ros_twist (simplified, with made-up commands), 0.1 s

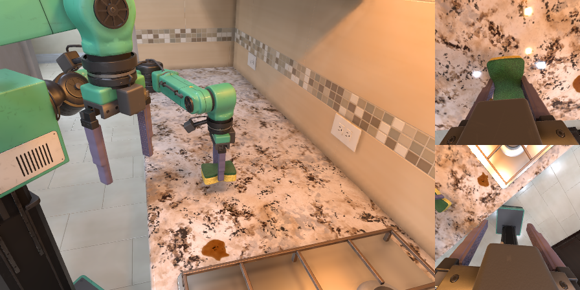R 413 69 296, 0 0 -100, 0 -100 0, 80. L 401 391 69, 0 0 -100, 69 -72 0, 51. Camera 727 -180 562, -43 74 -52, 86 51 2

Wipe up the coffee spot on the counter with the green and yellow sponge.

right_twist: {linear: {x: 0.000, y: 0.000, z: 0.000}, angular: {x: 0.00, y: 0.00, z: 0.00}}
right_gripper: {position: 0.080}
left_twist: {linear: {x: 0.116, y: -0.213, z: 0.001}, angular: {x: -0.01, y: -0.02, z: -0.06}}
left_gripper: {position: 0.048}
